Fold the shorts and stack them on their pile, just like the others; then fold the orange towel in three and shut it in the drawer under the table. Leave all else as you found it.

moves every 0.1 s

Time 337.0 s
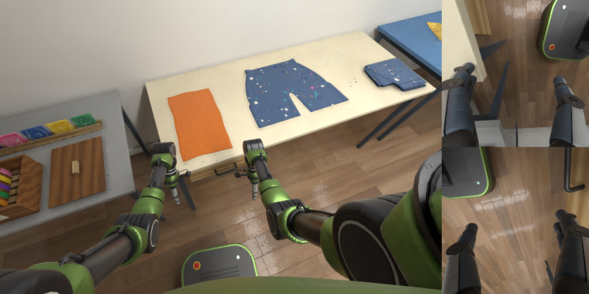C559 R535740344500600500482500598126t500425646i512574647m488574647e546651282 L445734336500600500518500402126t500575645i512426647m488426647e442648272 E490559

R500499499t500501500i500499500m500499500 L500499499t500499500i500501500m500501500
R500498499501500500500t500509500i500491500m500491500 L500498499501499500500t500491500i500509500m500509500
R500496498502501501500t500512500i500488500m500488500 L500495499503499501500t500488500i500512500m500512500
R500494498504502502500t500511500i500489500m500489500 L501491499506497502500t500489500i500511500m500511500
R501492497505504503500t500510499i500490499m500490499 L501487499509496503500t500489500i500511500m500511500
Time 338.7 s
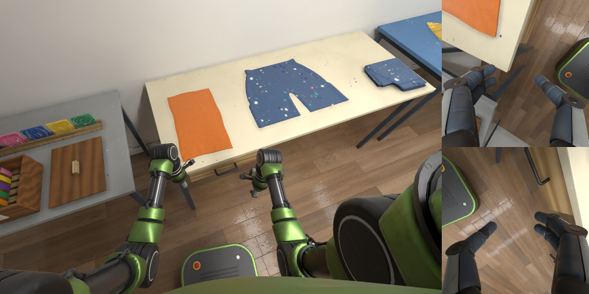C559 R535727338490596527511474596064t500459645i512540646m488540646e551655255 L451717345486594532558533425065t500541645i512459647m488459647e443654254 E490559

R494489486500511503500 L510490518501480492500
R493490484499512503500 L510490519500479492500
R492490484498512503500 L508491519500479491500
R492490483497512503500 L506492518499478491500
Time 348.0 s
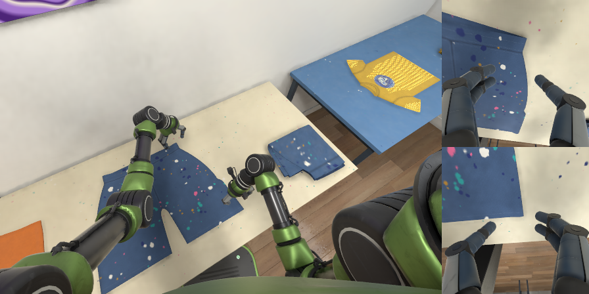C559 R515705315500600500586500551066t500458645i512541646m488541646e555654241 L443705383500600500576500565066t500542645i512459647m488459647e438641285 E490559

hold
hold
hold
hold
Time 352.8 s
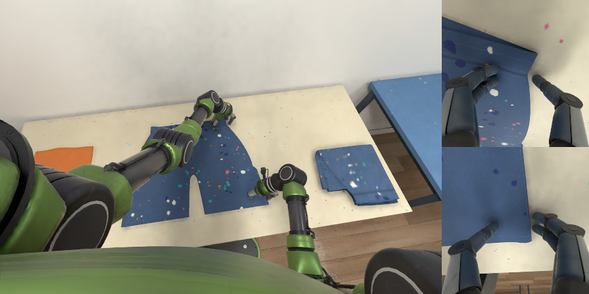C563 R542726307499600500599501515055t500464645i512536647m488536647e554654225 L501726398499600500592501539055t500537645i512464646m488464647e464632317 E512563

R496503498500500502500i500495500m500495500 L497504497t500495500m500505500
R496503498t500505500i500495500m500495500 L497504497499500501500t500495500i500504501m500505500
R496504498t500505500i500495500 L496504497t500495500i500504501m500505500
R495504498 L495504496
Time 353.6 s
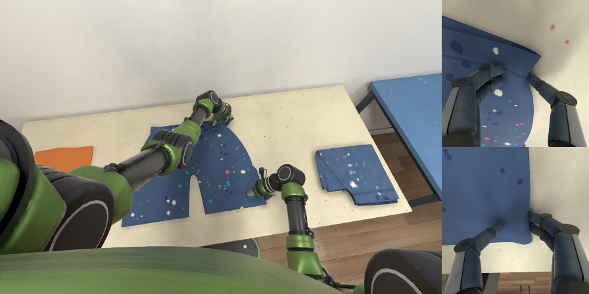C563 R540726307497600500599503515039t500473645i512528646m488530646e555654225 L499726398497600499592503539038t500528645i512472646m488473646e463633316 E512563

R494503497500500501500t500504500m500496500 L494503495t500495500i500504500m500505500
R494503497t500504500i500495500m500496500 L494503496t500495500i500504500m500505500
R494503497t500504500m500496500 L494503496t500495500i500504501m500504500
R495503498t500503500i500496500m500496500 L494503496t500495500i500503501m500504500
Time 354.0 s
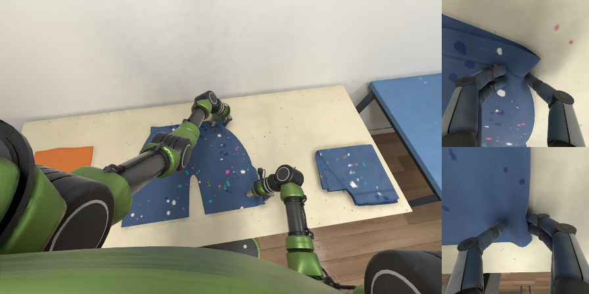C563 R538726306497600500599503515030t500479645i512524646m488528646e555654224 L497726397498600499592503538028t500523645i512477646m488478646e462634315 E512563

R495503498t500503501i500496501 L494503496t500495500i500503501m500504500
R495503497t500503501i500496501m500501501 L494503496t500495500i500504501m500504501
R495503497t500503501i500496501 L495503496t500495500i500503501m500504501
R495503497t500504501i500495500 L495503496t500495500i500503501m500504501
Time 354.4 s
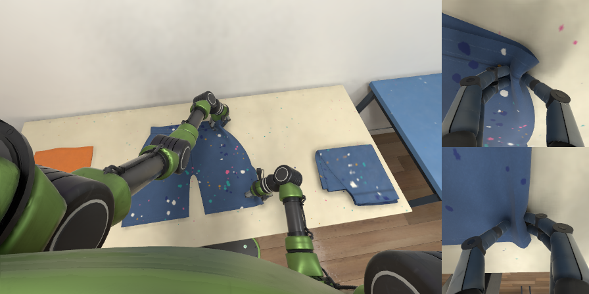C563 R537726306497600500599503515023t500484645i512521647m488527647e555654224 L496726396497600499592503538018t500518646i512483646m488484646e461635314 E512563

Rt500504500i500494499m500501500 Lt500495500i500504501m500504500
Rt500504500i500494499 L497503497t500495500i500504501m500505500
Rt500504500i500494500 Lt500495500i500504501
Rt500504500m500499500 Lt500494500i500504501m500504501
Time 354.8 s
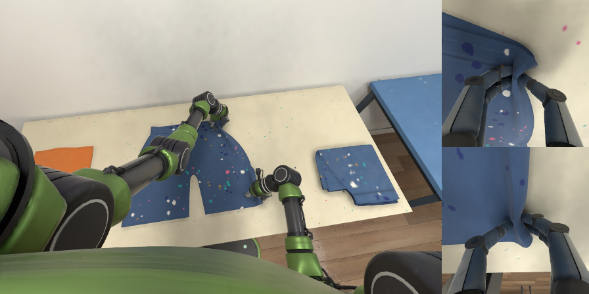C563 R537726306497600500599503515017t500488645i512516647m488529646e555654224 L495726396497600499592503538008t500513646i512488646m488488646e461636313 E512563

Rt500504500i500495500 Lt500494499i500504500m500505500
Rt500499500i500494499 Lt500494500i500499500m500505500
Ri500493499 Lt500494500i500499500m500506500
Rm500501500 Lt500493497i500505499m500506498
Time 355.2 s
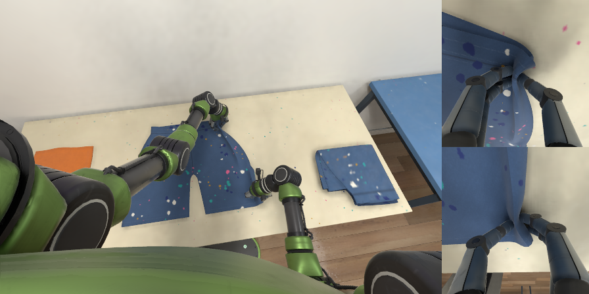C563 R537726306496600500599503515015t500489645i512514647m488528646e555654224 L495726396497600499592503538004t500510647i512488647m488490647e461635313 E512563

Ri500494499 Lt500481490i500516494m500516493
Ri500494500 Lt500471481i500525488m500525487
Rt500499501 Lt500469480i500526487m500526486
Ri500494500
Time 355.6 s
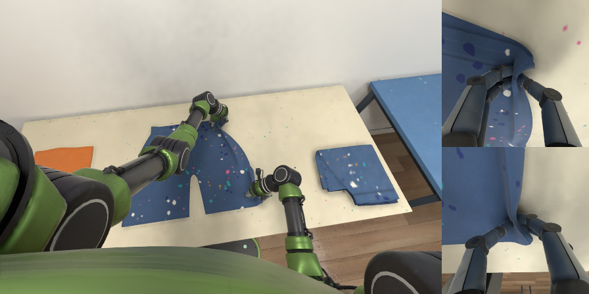C563 R537726306497600500599503515013t500488645i512507647m488529646e555654224 L495726396497600499592503538001t500508646i512490646m488491647e461635313 E512563

Ri500494500 Lt500470480
Ri500493499
Rt500510496i500491496m500492499
Rt500521489i500483490m500482495
Rt500530482i500475485m500475492
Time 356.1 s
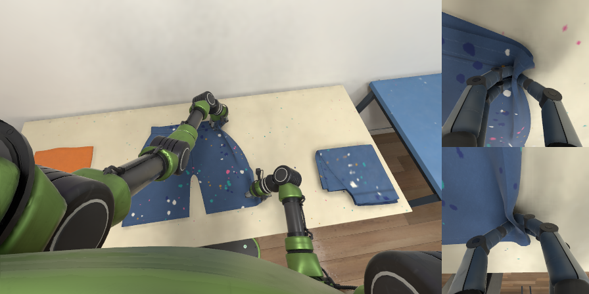C563 R537726306496600500599504515006t500491644i512505647m488523645e555654224 L495726396497600499592503538000t500508645i512490646m488491646e461635313 E512563

hold
hold
R499499499 L499502498
R498496498500500499500 L499501498
R497491498i500474486 L499498498500500499500
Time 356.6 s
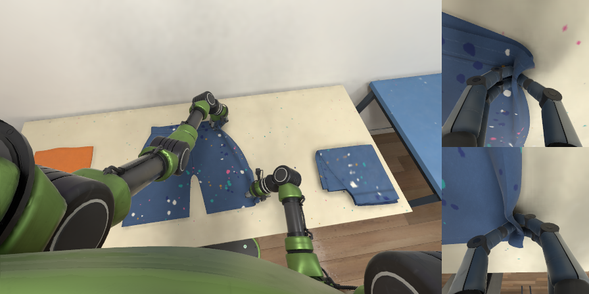C563 R536726306497600500599503515000t500493643i512505647m488513642e555654224 L495726396497600499592503538000t500508645i512490646m488491646e461636313 E512563

R496486498500500498500 L498496498500501498500
R495481498500500498500 L497493498501501497500
R493478498500500498500 L497489498501501497500
R491476497500500498500 L497488498501501497500
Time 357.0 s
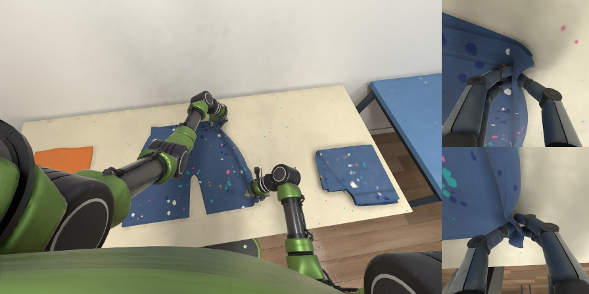C563 R535720305499600500599501515000t500494643i512506647m488513642e556653222 L495724395500600500593500537000t500508645i512490646m488492646e459637310 E512563

R489475497500500497500 L496488498501501497500
R488475498 L496489498501502497500
R487476498501500497500 L496488499501502496500
R486476498 L496488499
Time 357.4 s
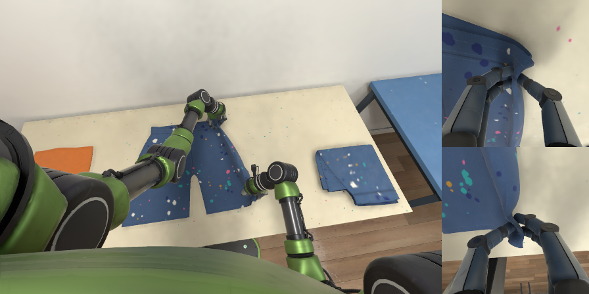C563 R531712305502600501599498515000t500494643i512506647m488513642e557653221 L494720395503600501593497536000t500508645i512490646m488492646e458639307 E512563

R485476497501500497500i500473485 L495488498501501497500
R484476497500500497500 L495488498501501497500
R482476497500500497500 L494489498501502497500
R480477497500500497500 L494489498
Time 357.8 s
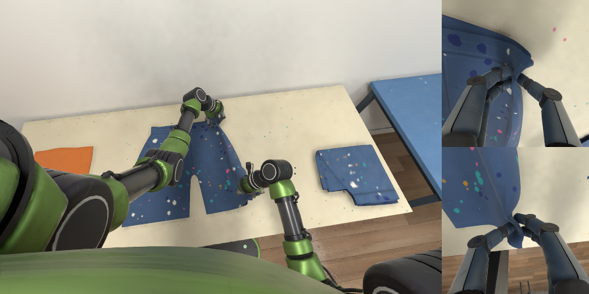C563 R526704304506600501599494515000t500494643i512506647m488513642e558653222 L492716395507600502594493534000t500508645i512490646m488492646e456641305 E512563

R479477496501500497500 L493489498500502498500
R477477496501500497500 L493488498500502498500
R475477495501500497500 L492489498500502498500
R473478495500500496500 L492489498501502498500
